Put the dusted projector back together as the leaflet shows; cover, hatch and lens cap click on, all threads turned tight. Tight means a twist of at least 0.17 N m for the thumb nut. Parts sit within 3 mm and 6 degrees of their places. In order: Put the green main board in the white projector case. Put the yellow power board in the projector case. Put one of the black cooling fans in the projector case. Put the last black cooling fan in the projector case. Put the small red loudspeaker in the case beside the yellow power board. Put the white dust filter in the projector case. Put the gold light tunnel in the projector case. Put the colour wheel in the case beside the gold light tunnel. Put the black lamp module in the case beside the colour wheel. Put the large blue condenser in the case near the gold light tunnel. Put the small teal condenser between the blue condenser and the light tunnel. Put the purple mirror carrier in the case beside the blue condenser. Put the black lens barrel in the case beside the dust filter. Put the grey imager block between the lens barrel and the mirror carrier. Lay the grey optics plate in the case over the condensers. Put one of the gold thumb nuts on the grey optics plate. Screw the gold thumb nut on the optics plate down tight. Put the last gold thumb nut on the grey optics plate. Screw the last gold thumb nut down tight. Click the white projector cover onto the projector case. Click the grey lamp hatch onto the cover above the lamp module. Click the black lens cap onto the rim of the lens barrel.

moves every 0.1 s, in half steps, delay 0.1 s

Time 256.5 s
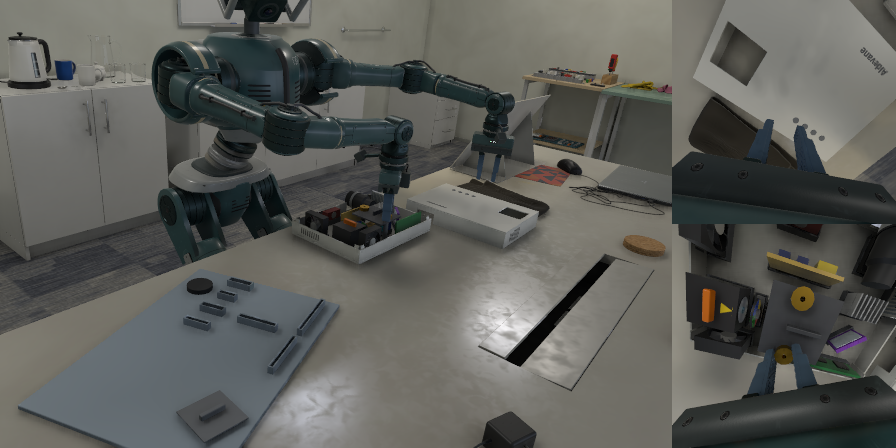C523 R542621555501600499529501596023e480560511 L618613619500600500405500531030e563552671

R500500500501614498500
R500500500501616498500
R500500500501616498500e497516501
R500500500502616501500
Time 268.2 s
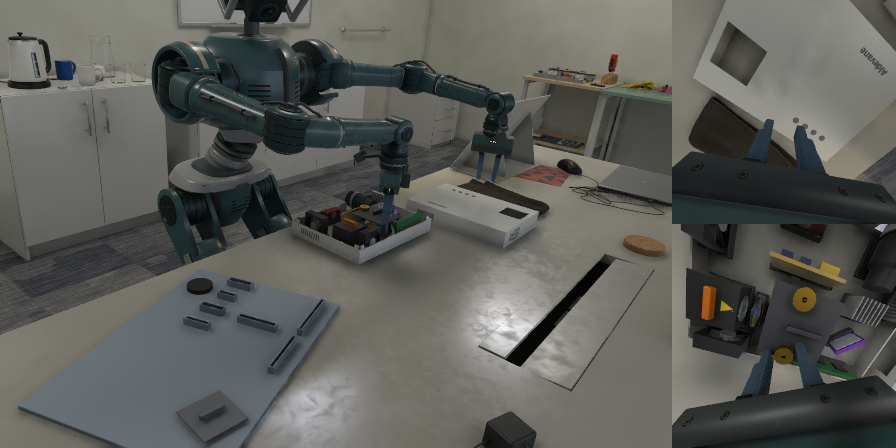C523 R542622555501600499517501599032e481560511 L618613619500600500405500531030e563552671

R500500500500502500492
hold
hold
R500500500500500500492
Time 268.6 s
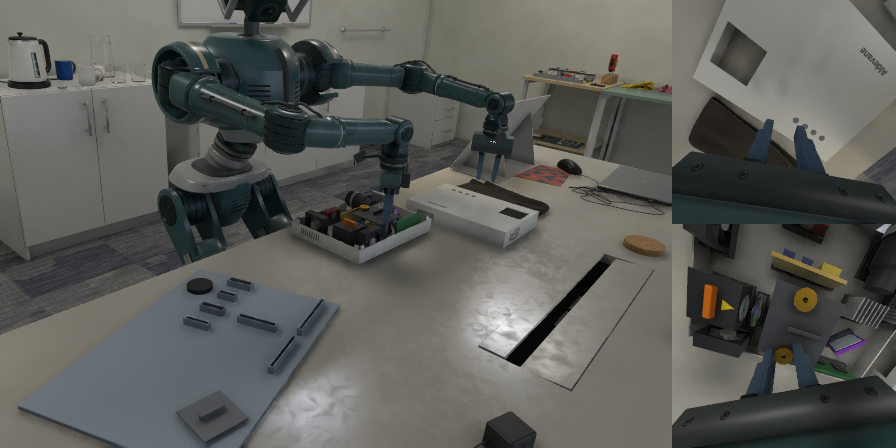C523 R542622555501600499517501599024e481560511 L618613619500600500405500531030e563552671

hold
R500500500500500500492
R500500500500524500500
R500500500500568500500
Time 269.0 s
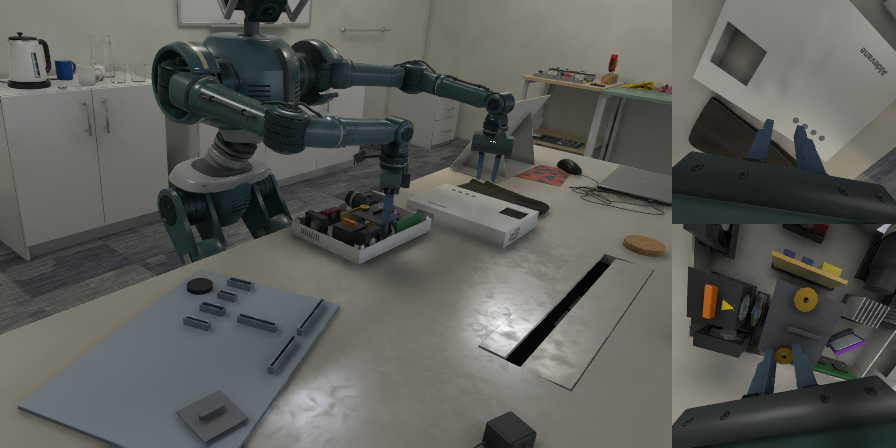C523 R542622555501600499517501599023e481560511 L618613619500600500405500531030e563552671

R500500500501602498500
R500500500501614498500e496514498
R500500500501616498500
R500500500502616501500
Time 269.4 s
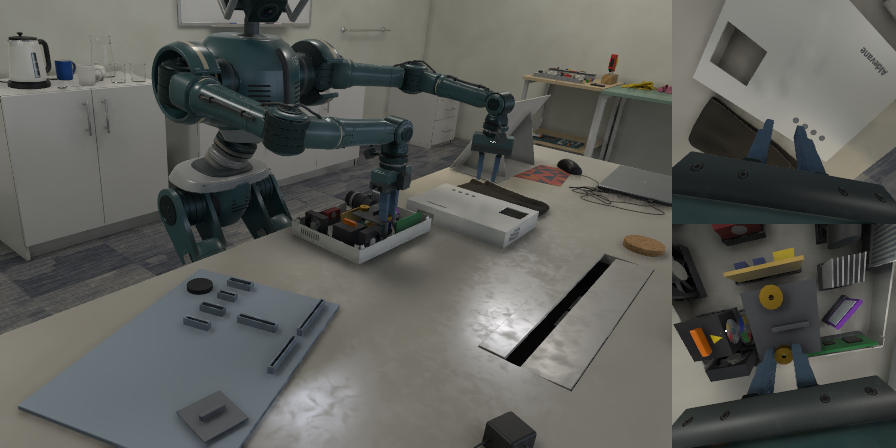C523 R542622555501600498571500571023e480561511 L618613619500600500405500531030e563552671

R500500500503616499500
R500500500501616498500
R500500500500616500500
R500500500500616500500
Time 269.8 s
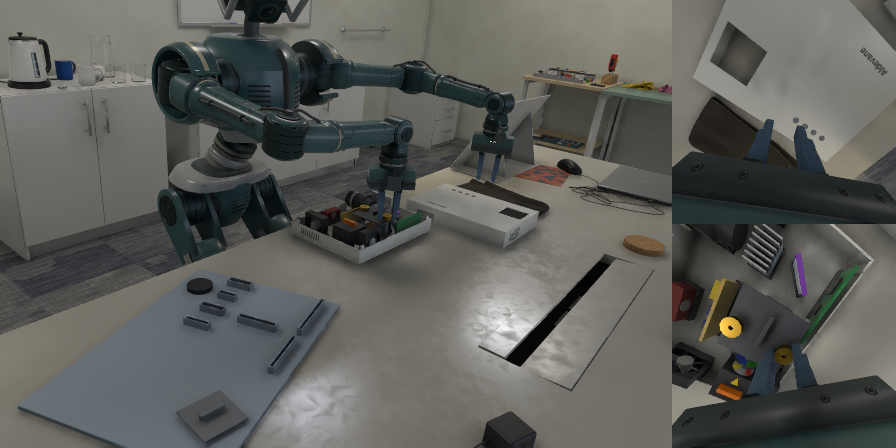C523 R542622555501600499600499495023e480563511 L618613619500600500405500531030e563552671

R500500500500616500500
R500500500501616498500e498520504
R500500500501616498500
R500500500501618498500
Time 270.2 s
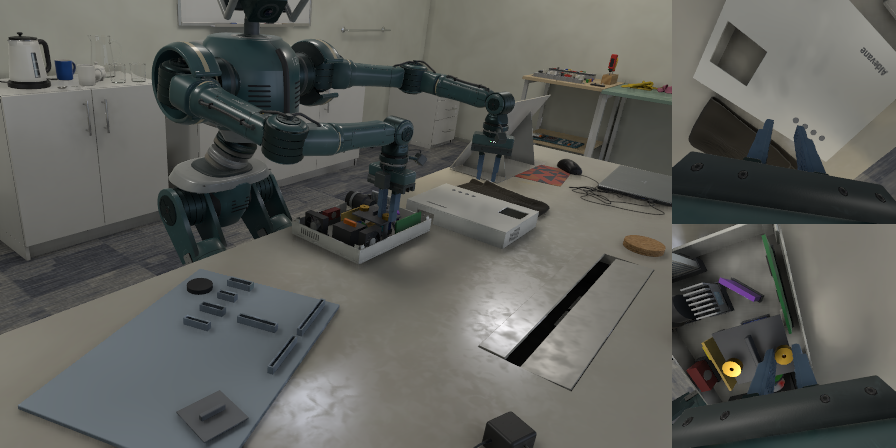C523 R542622555501600498564498423023e480566512 L618613619500600500405500531030e563552671

R500500500500458500500
hold
hold
hold
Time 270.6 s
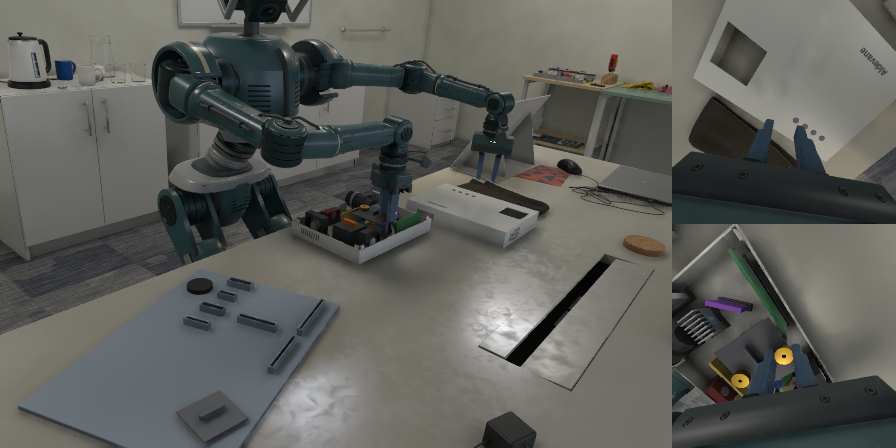C523 R542622555501600499556498417023e480566512 L618613619500600500405500531030e563552671

hold
R500500500500520500490
R500500500500540500500
R500500500500546500500
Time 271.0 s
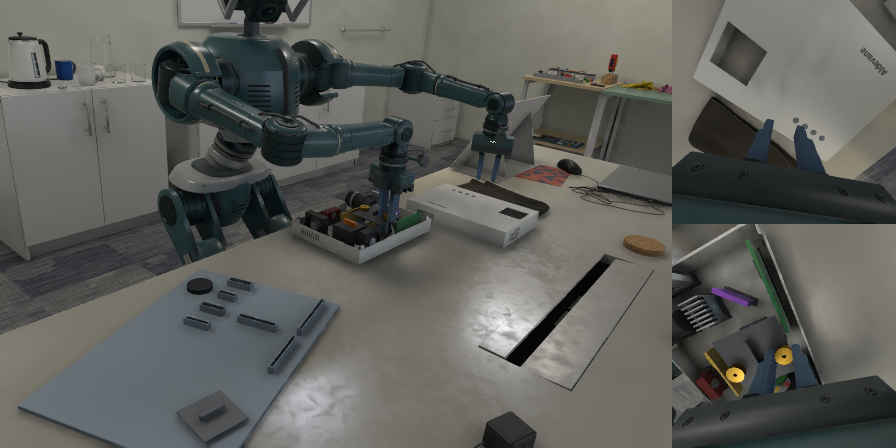C523 R542622555501600499559498419022e480566512 L618613619500600500405500531030e563552671

R500500500500540500500
R500500500500526500500
hold
hold
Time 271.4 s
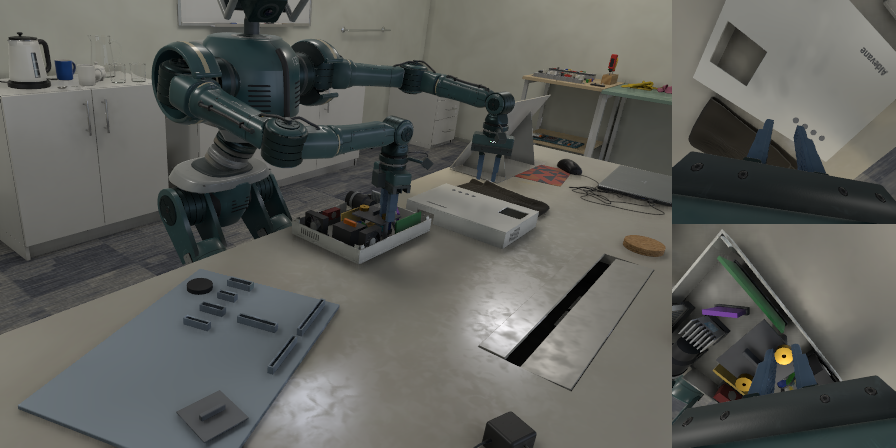C523 R542622555501600499537498407022e480567512 L618613619500600500405500531030e563552671

R500500500500504500511
hold
hold
hold
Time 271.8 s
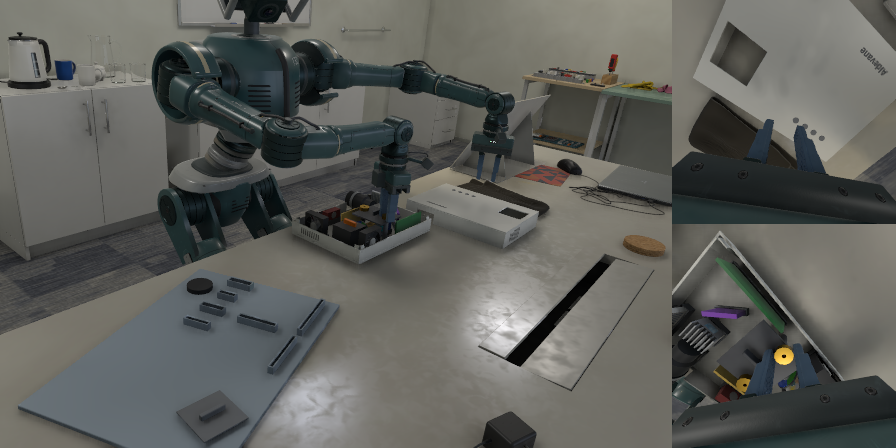C523 R542622555501600499536498407031e480567512 L618613619500600500405500531030e563552671

R500494500
R500466500
R500440491
R498456448
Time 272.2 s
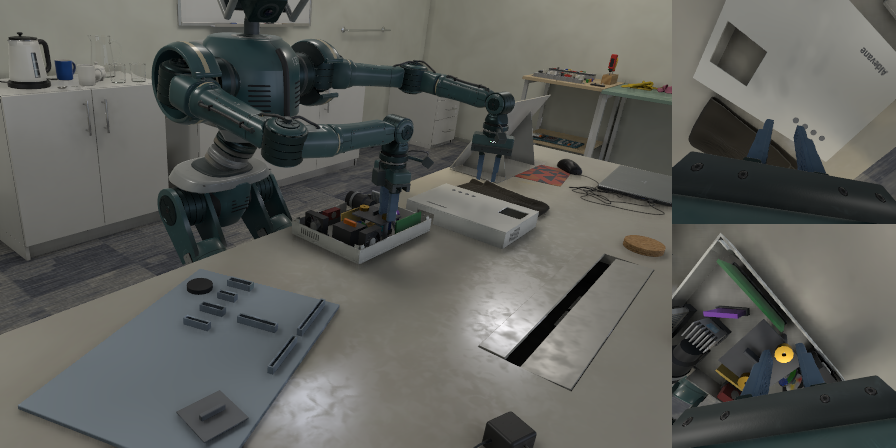C523 R542619555501600499535498406033e480565512 L618613619500600500405500531030e563552671

R496494401500500500496
R493516373
R488516371500500500504
R481512372
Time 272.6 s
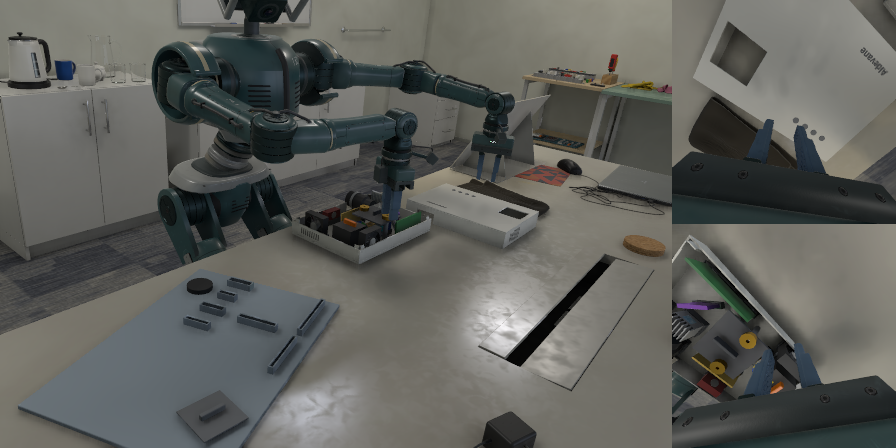C523 R541615538501600499535498406029e474563504 L618613618500600500405500531030e563552671

R474508373
R467506376
R462506378
R455508379500498500500
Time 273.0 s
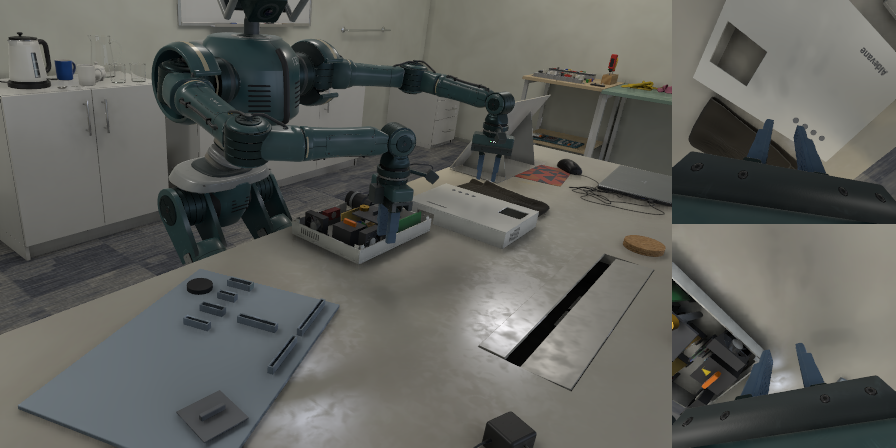C523 R536617512501600499535498406033e463562493 L618613619500600500405500531030e563552671

R449508383
R441506386
R435506388
R429506392
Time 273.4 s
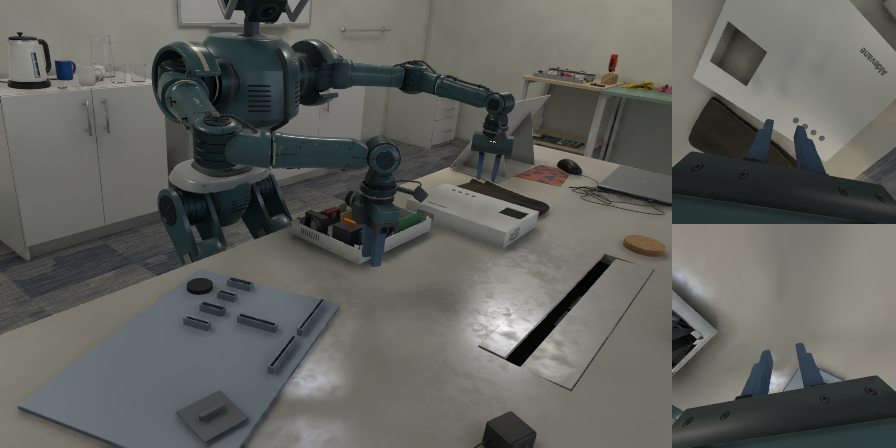C523 R526618487501600499536499407033e450562486 L618613619500600500405500531030e563552671

R425508396
R419506400
R414506405
R408506408
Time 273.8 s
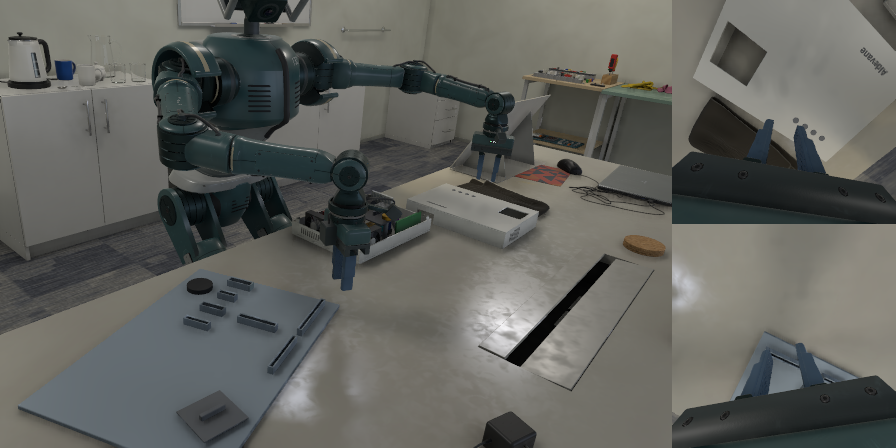C523 R510620465501600499536499407033e436561481 L618613619500600500405500531030e563552671

R404506413
R400506420502500501500
R397506423
R394506430
